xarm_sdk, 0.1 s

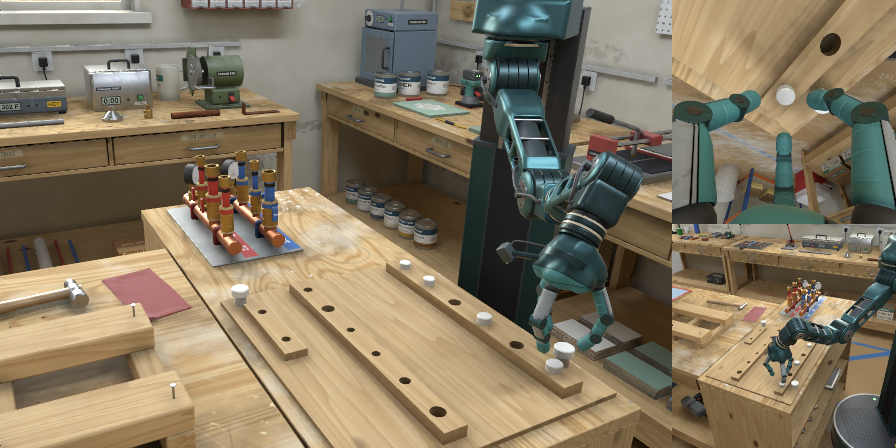R 612 261 92, -1 1 -100, -93 36 1, 53, tips 0 -35 152, 30 17 152, -30 18 153. Base. Camera 1510 380 594, -81 -46 -37, -50 87 3
arm.set_servo_cartesian([611.8, 260.7, 91.6, 179.5, 0.1, -110.9])
arm.set_gripper_position(307)
arm.move_thumb(0.0, -35.3, 152.0)
arm.move_index(30.1, 17.3, 152.4)
arm.move_middle(-30.3, 17.5, 152.7)
base.move(0.0, 0.0, 0.0)

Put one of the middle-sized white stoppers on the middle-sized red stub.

arm.set_servo_cartesian([611.3, 260.8, 87.7, 179.5, 0.2, -110.9])
arm.set_gripper_position(305)
arm.move_thumb(0.0, -34.4, 152.0)
arm.move_index(29.1, 16.8, 152.4)
arm.move_middle(-28.9, 16.3, 152.7)
